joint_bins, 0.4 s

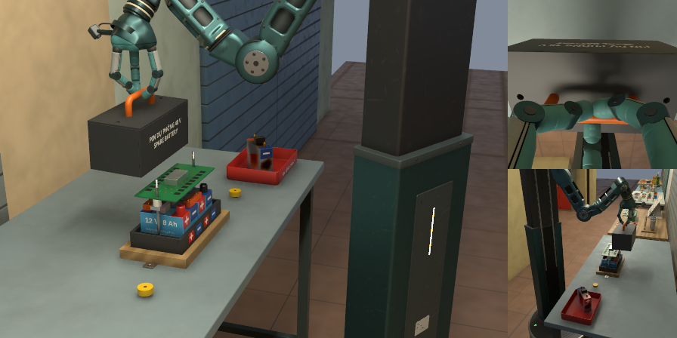R joints -39 23 113 31 -105 146, 368 309 1109, 0 1 -100, 0 -100 -1, 6, tips 0 -7 146, 7 4 147, -17 10 152. Torso joints 841. Base. Camera -842 1039 1450, 71 -62 -35, -66 -75 0

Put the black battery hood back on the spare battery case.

124 103 178 131 108 143 15 128 128 128 128 128 128 128 128 128 128 128 128 128
